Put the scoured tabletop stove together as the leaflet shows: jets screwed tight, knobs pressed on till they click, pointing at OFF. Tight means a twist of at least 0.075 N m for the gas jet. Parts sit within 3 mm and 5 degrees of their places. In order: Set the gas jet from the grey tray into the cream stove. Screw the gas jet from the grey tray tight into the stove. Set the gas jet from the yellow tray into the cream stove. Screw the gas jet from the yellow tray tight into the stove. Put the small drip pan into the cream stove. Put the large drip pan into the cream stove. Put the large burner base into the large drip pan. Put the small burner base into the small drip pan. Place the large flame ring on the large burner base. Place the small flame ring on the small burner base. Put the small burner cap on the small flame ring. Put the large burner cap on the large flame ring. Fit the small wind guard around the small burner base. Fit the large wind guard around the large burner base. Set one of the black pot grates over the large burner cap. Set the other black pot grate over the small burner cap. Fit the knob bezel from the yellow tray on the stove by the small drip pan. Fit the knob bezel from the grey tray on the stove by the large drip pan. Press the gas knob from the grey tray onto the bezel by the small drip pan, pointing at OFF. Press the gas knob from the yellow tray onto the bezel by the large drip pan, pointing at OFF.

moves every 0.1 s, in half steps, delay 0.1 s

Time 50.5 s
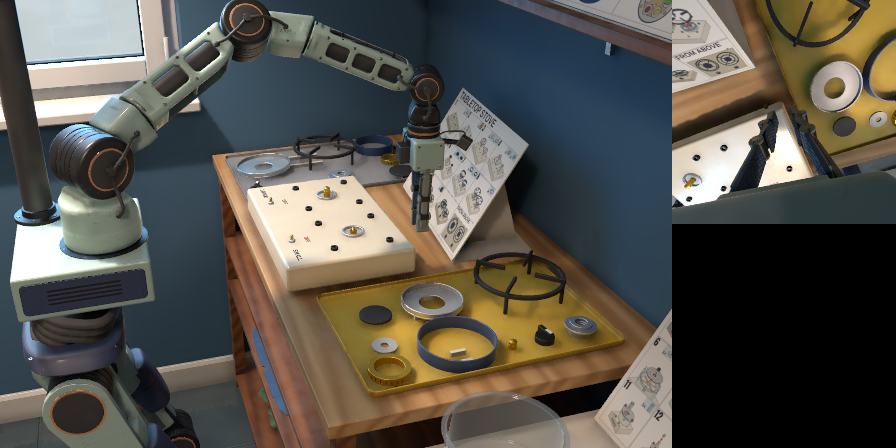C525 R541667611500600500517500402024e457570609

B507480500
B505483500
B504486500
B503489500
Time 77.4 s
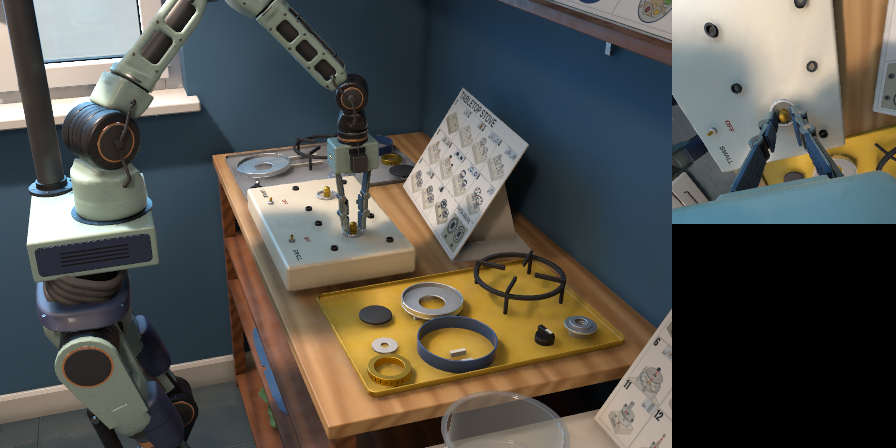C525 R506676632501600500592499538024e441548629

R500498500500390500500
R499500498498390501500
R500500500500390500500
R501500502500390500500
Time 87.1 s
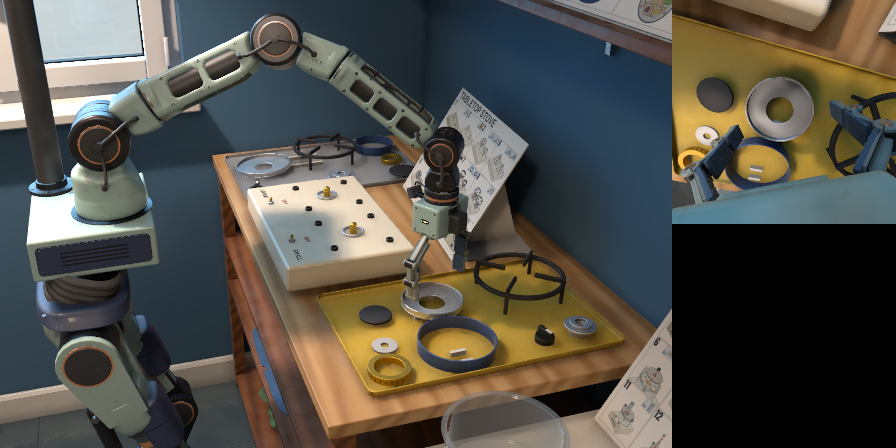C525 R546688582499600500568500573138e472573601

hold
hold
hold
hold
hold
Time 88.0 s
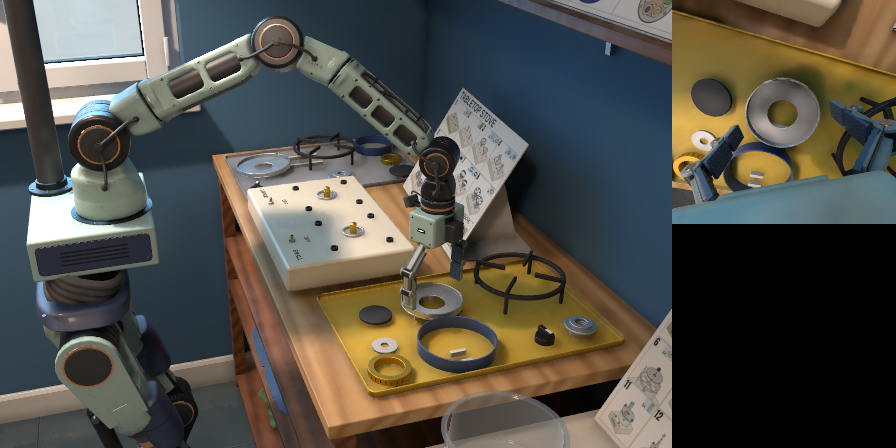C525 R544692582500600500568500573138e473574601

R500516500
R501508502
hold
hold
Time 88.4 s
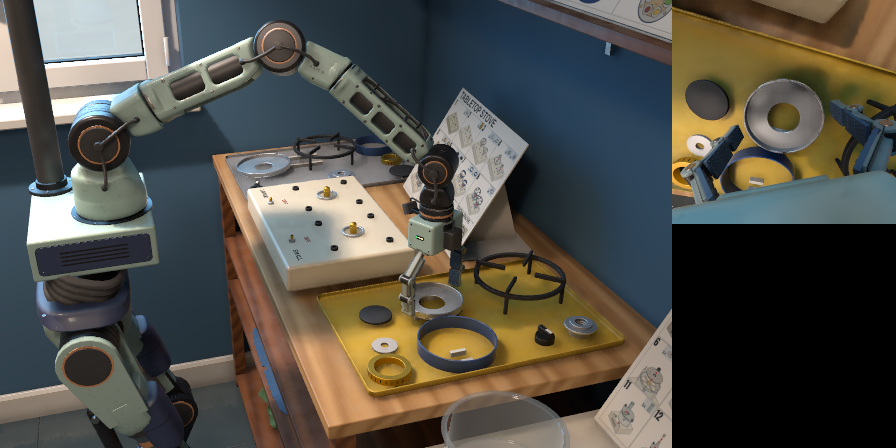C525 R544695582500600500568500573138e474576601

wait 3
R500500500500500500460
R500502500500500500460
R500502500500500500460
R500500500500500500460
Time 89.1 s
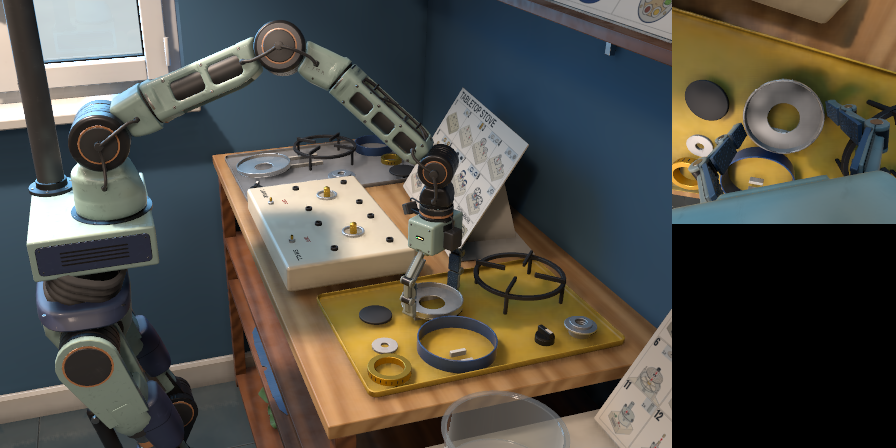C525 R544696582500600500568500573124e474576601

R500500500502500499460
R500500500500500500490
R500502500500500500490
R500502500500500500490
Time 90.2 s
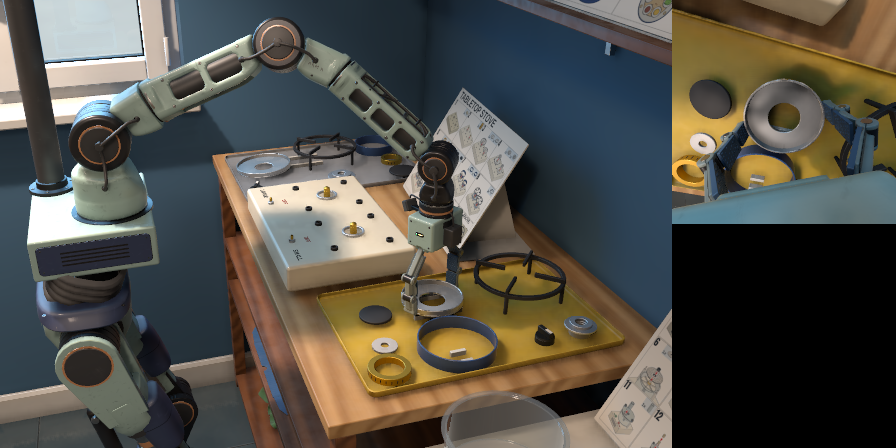C525 R544692582500600500568500573120e473575601

R470426542500480500500
R456438564500470500500
R443458576500464503500
R439472580500458503500
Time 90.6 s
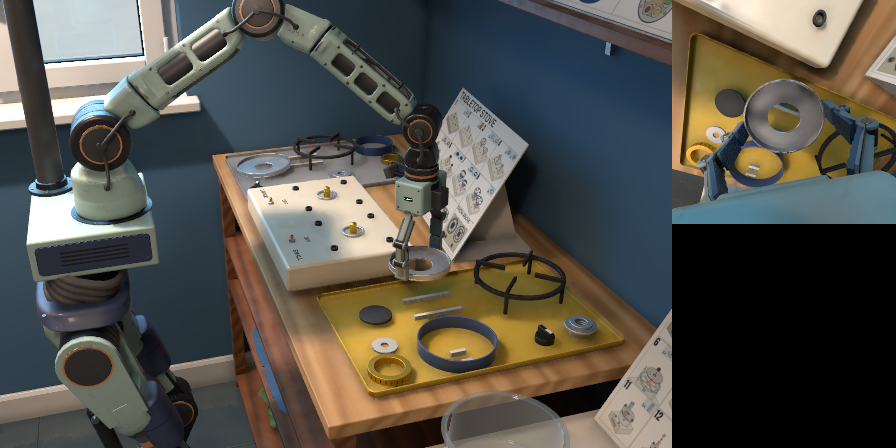C525 R536678592501600500554499584120e465561604

R439474580500456503500
R439474580501452502500
R438478583501450502500
R438486583500456500500
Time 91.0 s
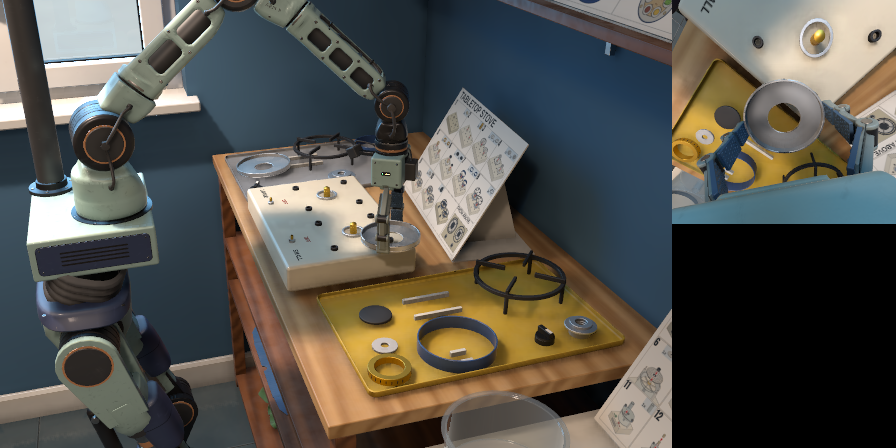C525 R523672610501600500522499598120e454550610

R437492584498462501500
R442498578500464503500
R447506571501464502500
R464518547501476502500
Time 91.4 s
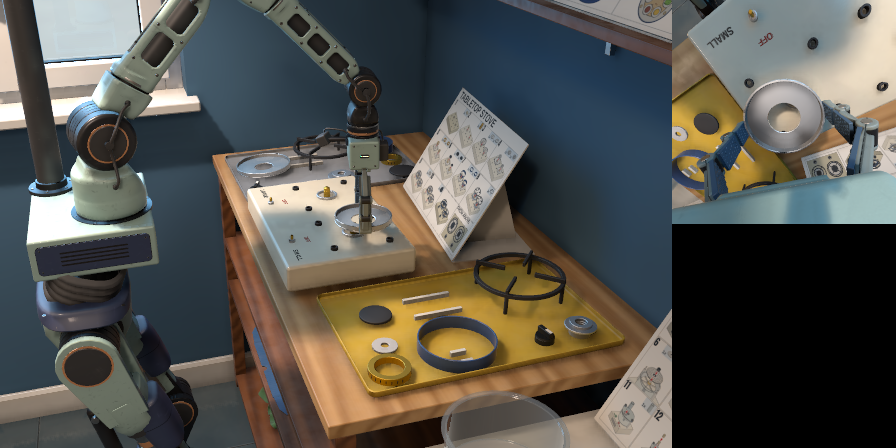C525 R510671627500600500492500600120e445544615

R483528524501490502500
R495526509
R498514501500500500500
R499506498
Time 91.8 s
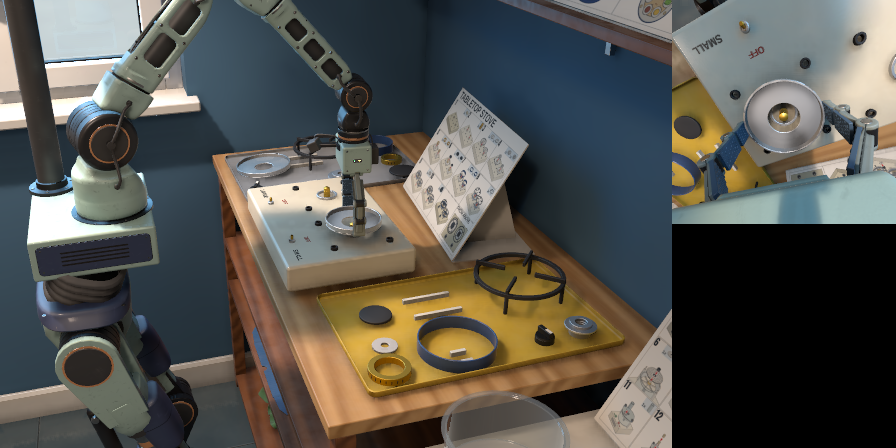C525 R506676632499600500484500599120e445545617

hold
hold
hold
hold
R500508500
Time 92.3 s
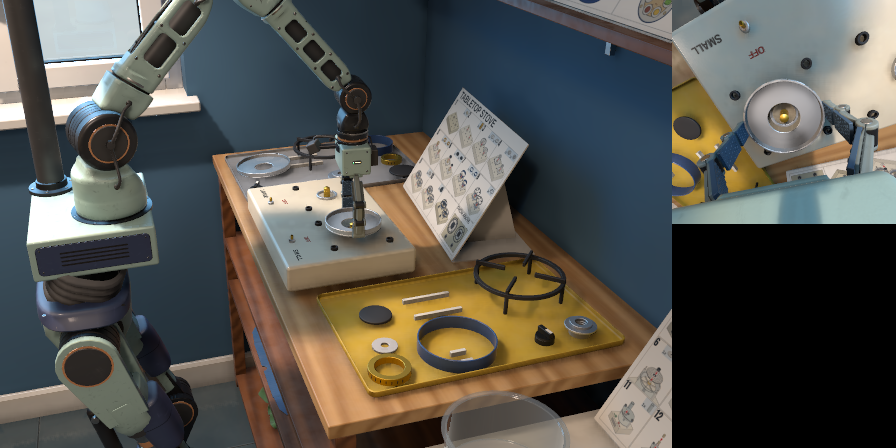C525 R506677632500600500484500599120e445545618

R500518500
R500520500
R500514500
R500510500
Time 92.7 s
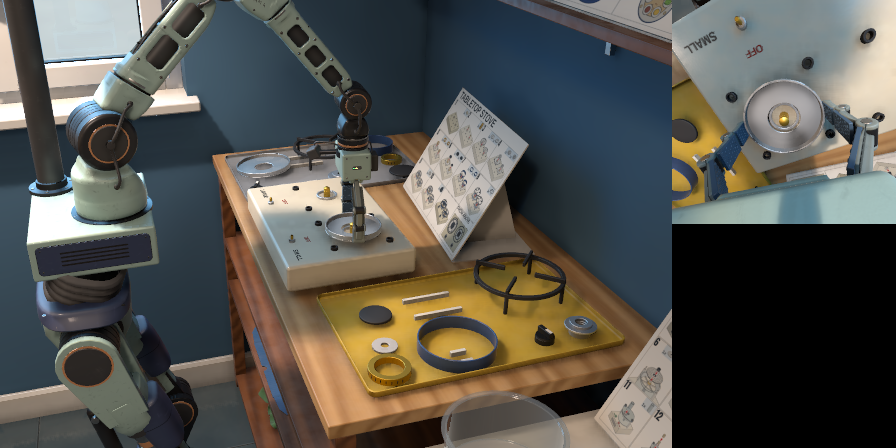C525 R506680632500600500484500599120e447546618

R500510500
hold
R500502500
hold
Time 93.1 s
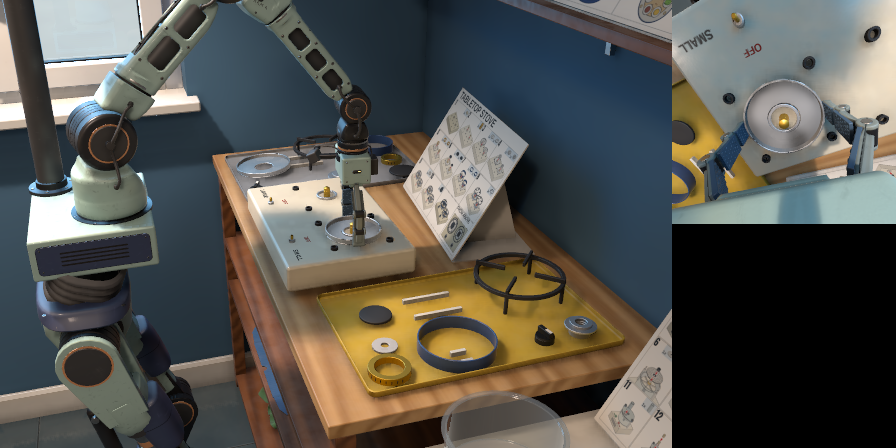C525 R506682632500600500484500599120e448547618

hold
hold
R500500500500500500514
hold
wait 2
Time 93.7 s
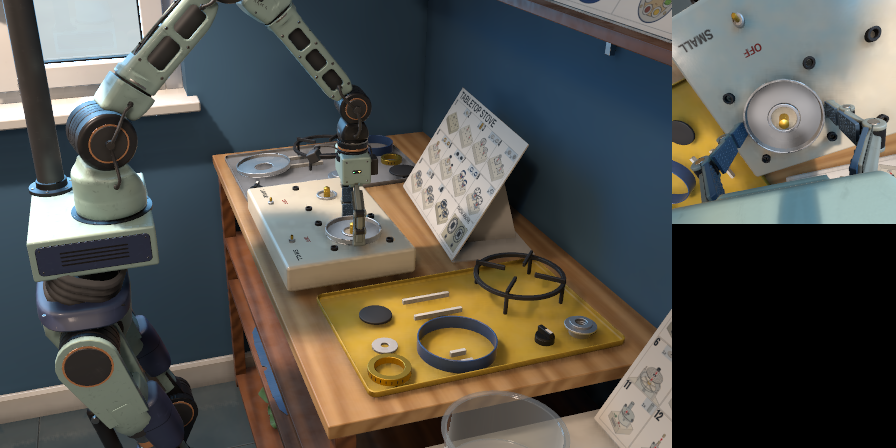C525 R506682632500600500484500599132e448548619

hold
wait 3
R498474501
R497448505
R486434527
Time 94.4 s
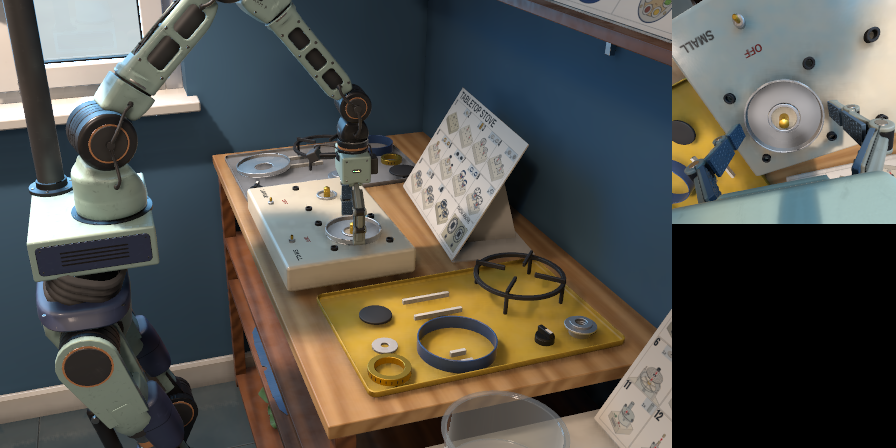C525 R506680632500600500484500599134e447546618

R473442555500498500460
R460466578500496500460e458486531
R456490589500496500460
R453500594500496500460
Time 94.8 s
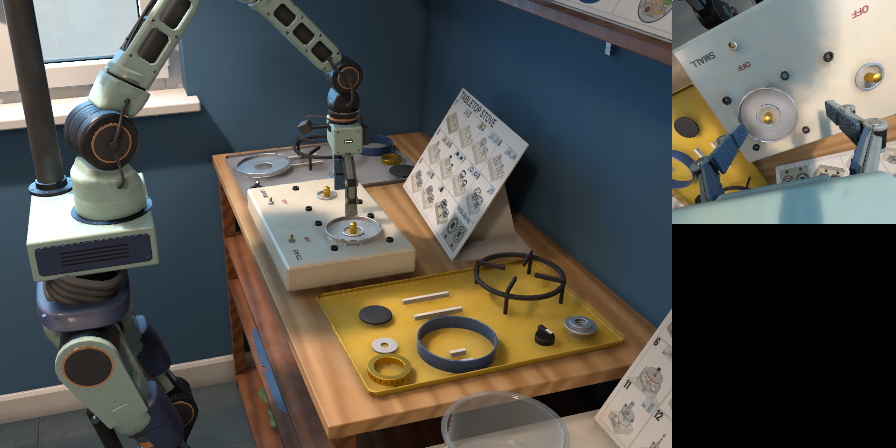C525 R501668643500600500483500598123e438541621

R453500597500498500460
R453500597501498502460
R453502594501496502460
R453504594500496500460
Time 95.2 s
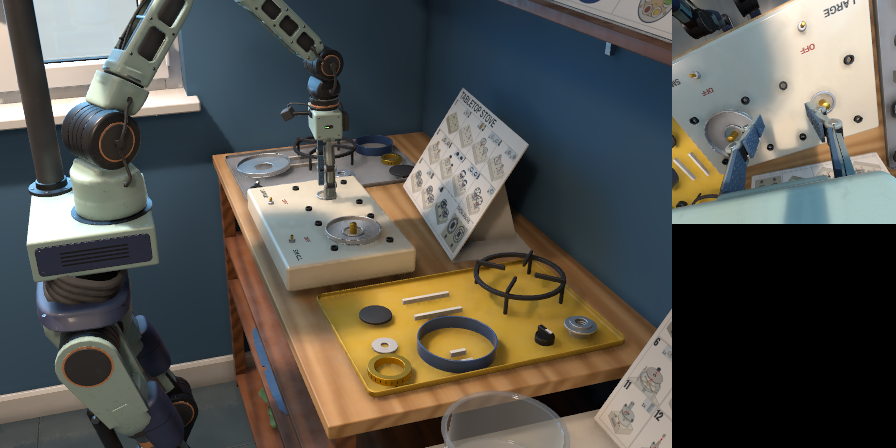C525 R490668664500600500481500598066e432542629

R453506592500496500465
R454510593
R454512593501498502500
R454514593503496500500
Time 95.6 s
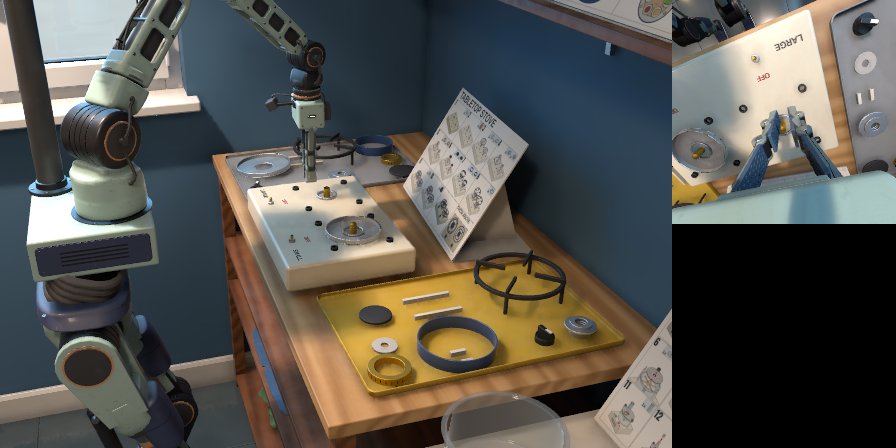C525 R480669684500600500478500598017e428546639

R453516594502496499500
R453518592
R454518593500496500500
R454518593
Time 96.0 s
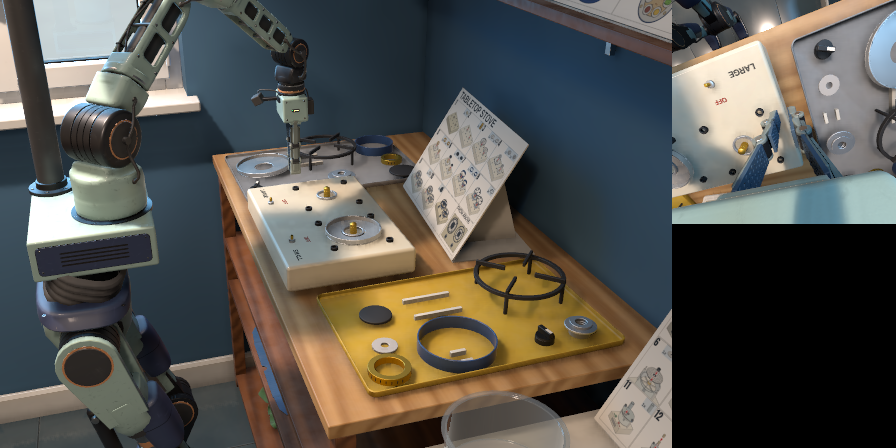C525 R470673705500600500476500597017e424553649

R455518590503498500500
R452518593503496500500
R455518590
R458518585502498499500
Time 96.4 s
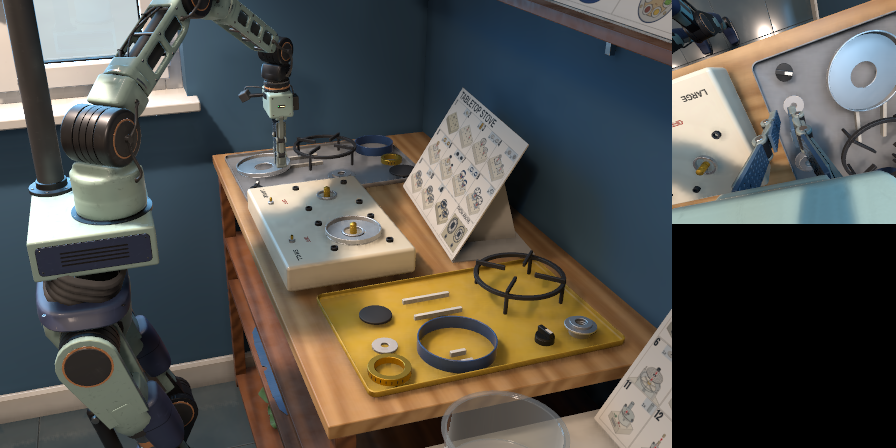C525 R459677726500600499473500596017e420565660

R460518578503496500500
R469520561
R481520541
R491516520
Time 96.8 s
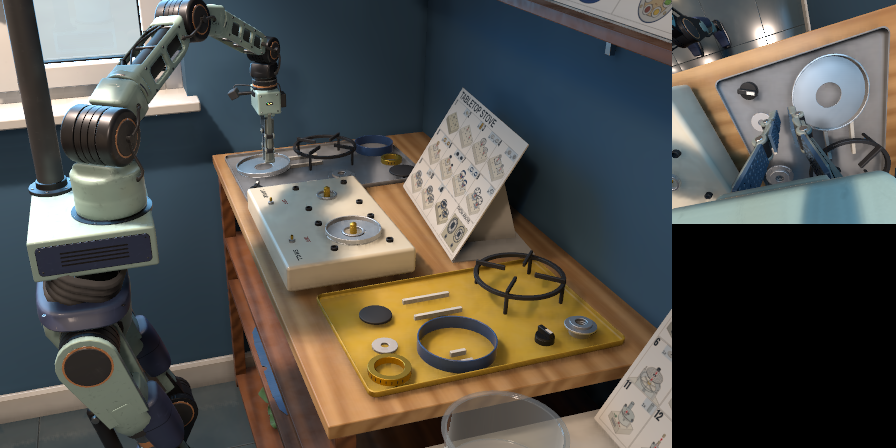C525 R451681742500600500471500596017e418578668

R498512507
R501506502
hold
hold
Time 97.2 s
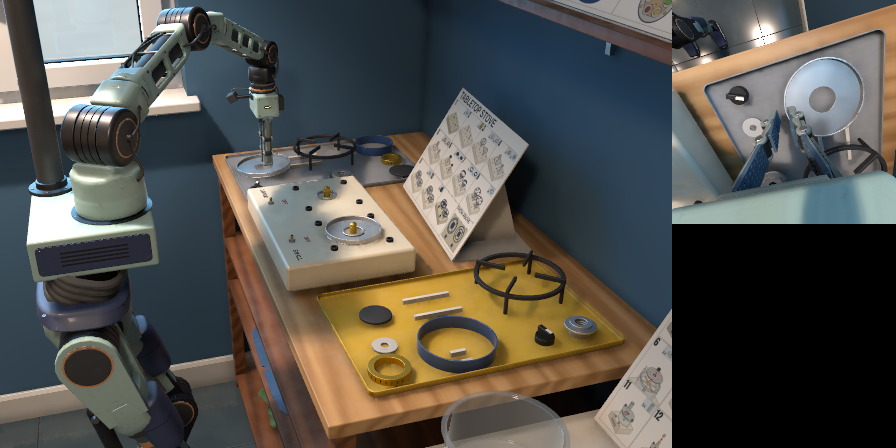C525 R450684745500600500471500596017e417582670

hold
hold
R503518503
R506536508
R505542506
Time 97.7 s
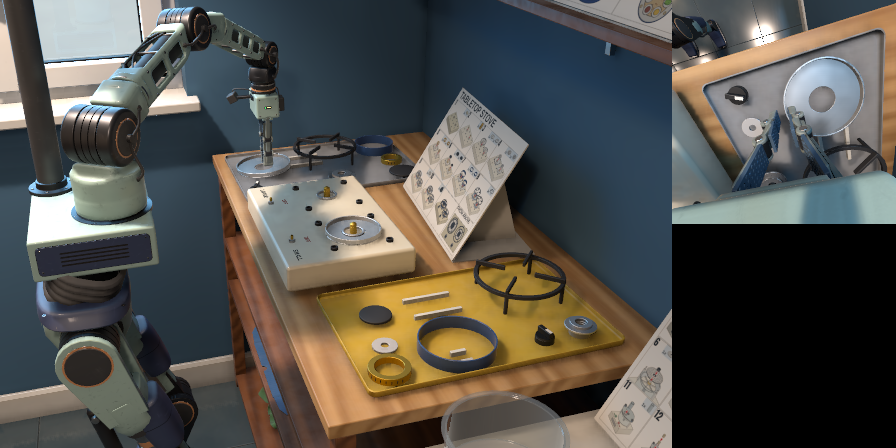C525 R450685745500600501471499596017e418583670

R503534503
R500522500
R500514500
hold
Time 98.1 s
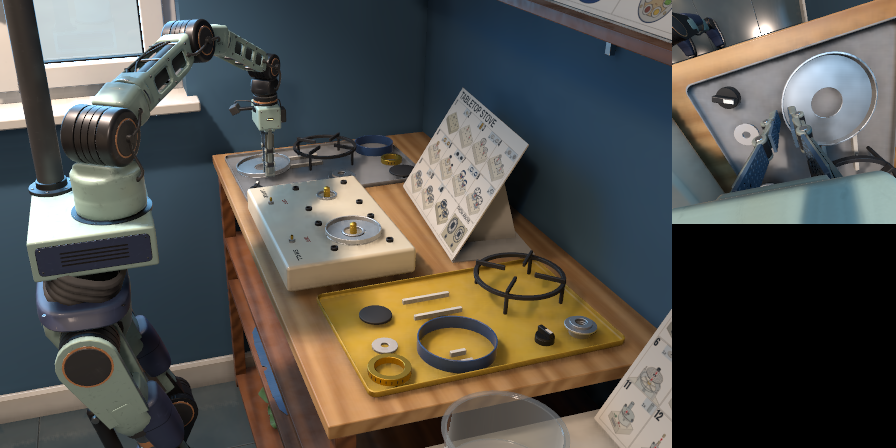C525 R451692746500600500471500596017e419589671

hold
hold
hold
hold
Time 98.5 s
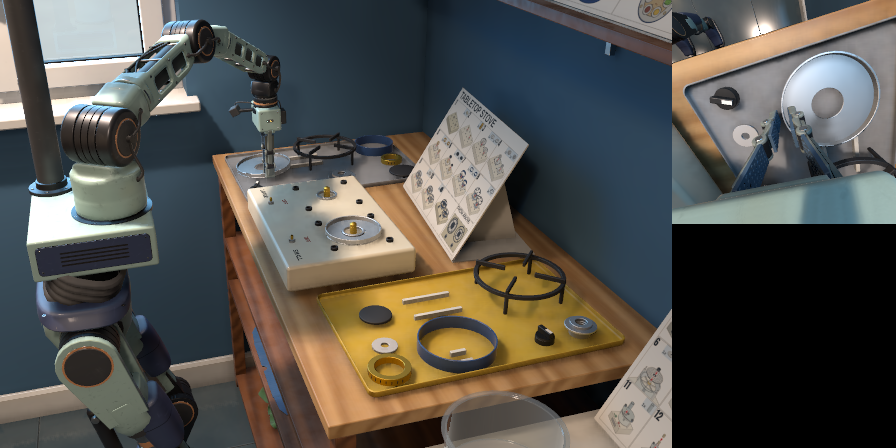C525 R451693746500600501471499596017e419589671

R500500500500500500483
hold
hold
hold
hold
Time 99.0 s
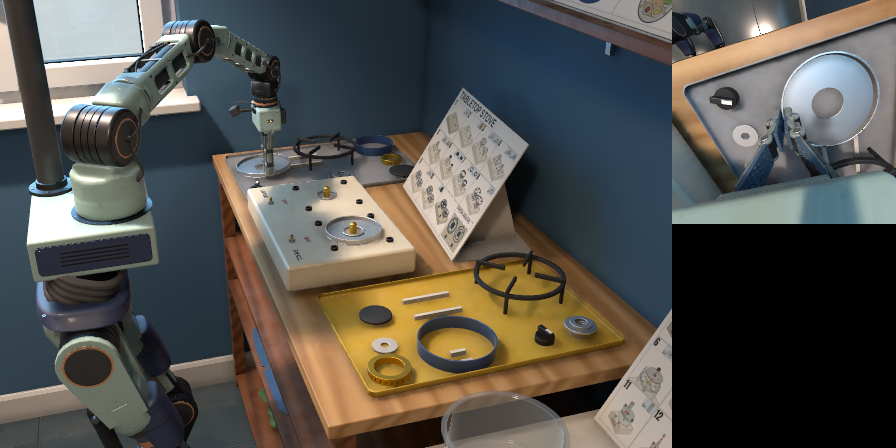C525 R451693746500600501471499596004e419589671

hold
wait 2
R500470500
R503442495
R517424473500498500500
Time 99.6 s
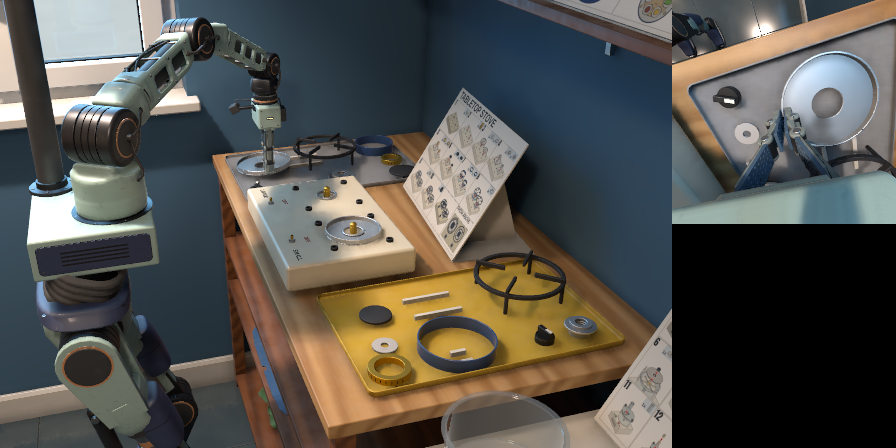C525 R451689746500600501471499596003e419588671

R533430445
R547448424500498503500
R554470410500496503500
R557482405498496501500e520440455
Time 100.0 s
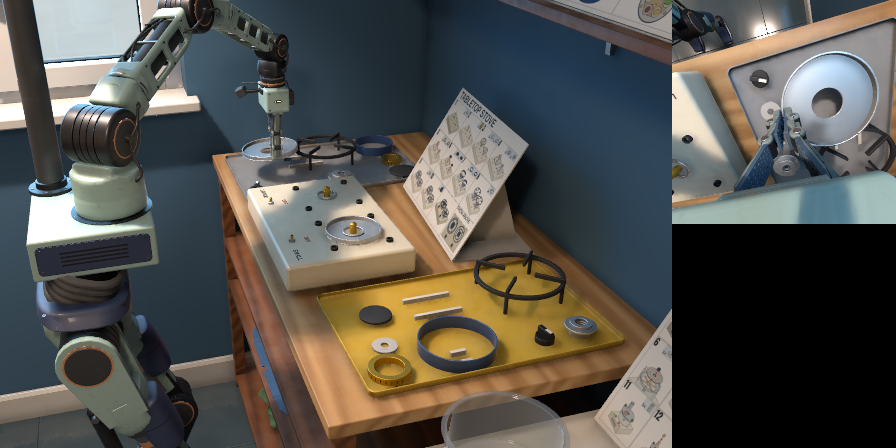C525 R459676733499600501469499595003e420572664

R557480402498496501500e519446457
R554480408498496504500e525454454
R557482408497496503500
R559482404498496501500
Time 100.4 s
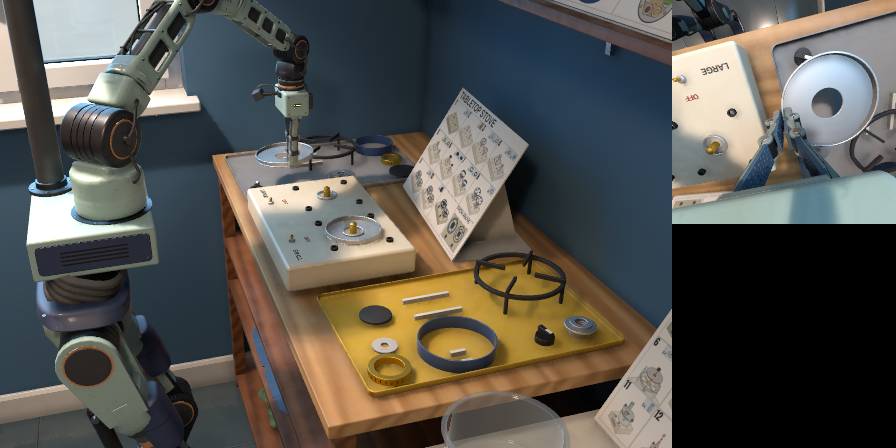C525 R471672712498600500466499594003e425559654

R554482408500496503500
R554482405500494503500
R557484405498494501500
R556486406498496501500
